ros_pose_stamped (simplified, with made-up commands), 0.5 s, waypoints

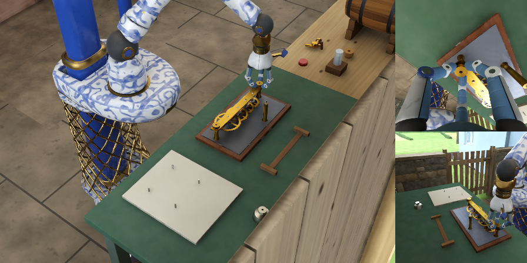R 446 293 906, 1 0 -100, 38 -93 0, 19, tips 0 -18 146, 17 7 147, -12 11 146. Base. Camera 1177 -971 2094, -45 55 -70, 79 61 -4
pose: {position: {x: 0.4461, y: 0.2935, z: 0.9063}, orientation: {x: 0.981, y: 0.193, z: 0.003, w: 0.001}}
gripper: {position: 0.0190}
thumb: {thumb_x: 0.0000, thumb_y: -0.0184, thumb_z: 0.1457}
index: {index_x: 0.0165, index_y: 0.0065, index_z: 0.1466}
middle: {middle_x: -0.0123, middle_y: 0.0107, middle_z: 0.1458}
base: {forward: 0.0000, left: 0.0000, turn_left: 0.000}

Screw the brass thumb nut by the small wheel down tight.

pose: {position: {x: 0.4457, y: 0.2932, z: 0.9205}, orientation: {x: 0.978, y: 0.207, z: 0.002, w: 0.000}}
gripper: {position: 0.0287}
thumb: {thumb_x: 0.0000, thumb_y: -0.0244, thumb_z: 0.1461}
index: {index_x: 0.0207, index_y: 0.0094, index_z: 0.1464}
middle: {middle_x: -0.0174, middle_y: 0.0132, middle_z: 0.1458}
